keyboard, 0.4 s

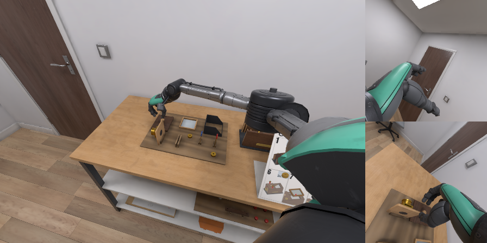R -117 483 598, 2 99 16, -90 -5 44, 27, tips 15 26 124, 24 68 125, 6 68 125, -10 40 66, -21 39 60. L -586 -15 16, 27 15 95, 85 44 -31, 96, tips 15 12 123, 21 -106 124, 4 -106 125, -13 -107 122, -28 -104 102. Base. Head -30 41. Camera 666, 0 66 75, 100 0 0

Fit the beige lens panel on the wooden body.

R> a4 f13 s3 i1 q10 l5 x1
